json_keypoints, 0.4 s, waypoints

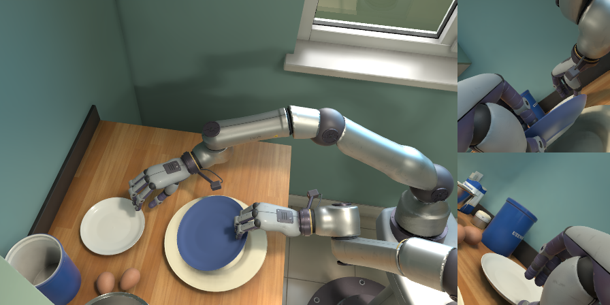R 812 -290 55, 59 19 -79, 75 23 62, 29, tips 17 28 136, 24 74 138, 6 74 138, -14 74 134. L 579 -166 86, 66 -13 -74, -72 16 -67, 0, tips 17 -42 136, 23 -57 137, 5 -56 136, -12 -56 134. Camera 722 258 982, -14 -59 -80, -98 19 3
{"right": {"points": [741.3, -312.1, 149.3, 793.6, -295.1, 39.9, 830.5, -284.1, 70.2], "thumb": [16.8, 28.4, 136.5], "index": [24.5, 73.7, 138.3], "middle": [5.5, 74.2, 138.0], "ring": [-13.9, 74.3, 133.9]}, "left": {"points": [500.0, -150.7, 175.0, 571.9, -164.7, 79.4, 586.3, -167.9, 92.8], "thumb": [16.8, -42.0, 135.8], "index": [22.9, -57.0, 136.9], "middle": [5.5, -55.9, 135.9], "ring": [-12.2, -55.9, 133.6]}}

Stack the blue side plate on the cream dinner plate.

{"right": {"points": [741.3, -312.2, 149.1, 794.0, -295.2, 39.9, 830.6, -284.2, 70.2], "thumb": [16.8, 28.5, 136.4], "index": [24.1, 73.7, 138.3], "middle": [5.5, 73.9, 138.3], "ring": [-13.6, 74.3, 133.9]}, "left": {"points": [489.0, -148.0, 135.8, 560.4, -161.9, 39.9, 575.0, -165.1, 53.2], "thumb": [18.6, -67.0, 124.8], "index": [22.0, -42.1, 130.3], "middle": [5.5, -50.9, 133.3], "ring": [-12.3, -53.7, 132.8]}}
